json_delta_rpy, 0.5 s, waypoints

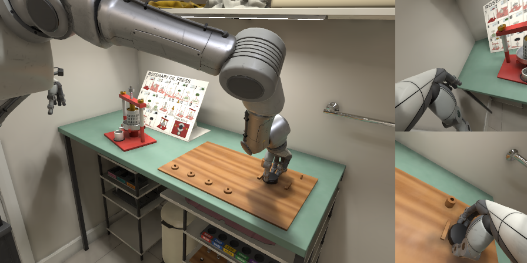R 520 -628 878, -6 10 -99, 93 -35 -9, 46, tips 13 19 134, 26 81 135, 7 81 135, -11 44 64. L 370 236 1032, 0 0 -100, -82 -57 0, 104, tips 9 10 133, 25 -112 135, 6 -113 135, -11 -113 131. Base. Camera -316 -718 1370, 84 38 -38, 43 -90 3

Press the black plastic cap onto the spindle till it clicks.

{"right": {"position": {"x": 0.4, "y": -0.2, "z": -0.7}, "rotation": {"roll": 0.0, "pitch": -0.1, "yaw": 0.0}, "grip": 0.54, "thumb": {"thumb_x": -1.4, "thumb_y": -6.5, "thumb_z": -0.1}, "index": {"index_x": 0.1, "index_y": 6.9, "index_z": 0.1}, "middle": {"middle_x": 0.0, "middle_y": 6.9, "middle_z": 0.2}, "ring": {"ring_x": 0.0, "ring_y": -1.0, "ring_z": 2.6}}, "left": {"position": {"x": 0.2, "y": -0.1, "z": 0.0}, "rotation": {"roll": -0.1, "pitch": 0.0, "yaw": 0.0}}}
